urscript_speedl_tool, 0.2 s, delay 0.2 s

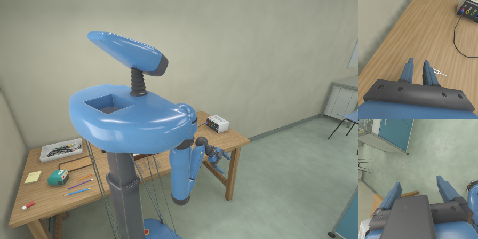R 289 785 953, 69 72 -3, -49 44 -75, 94. L -240 809 1679, 53 71 46, 66 -1 -75, 26. Base. Camera 1763, 0 44 90, 100 0 0

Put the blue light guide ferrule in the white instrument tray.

speedl(in_tool([0.000, 0.000, 0.000, 0.00, 0.00, 0.00]), a=5) # right
rq_move(0) # right
speedl(in_tool([0.000, 0.000, 0.000, 0.00, 0.00, 0.00]), a=5) # left
rq_move(184) # left
set_base([0.178, -0.099, -0.14])
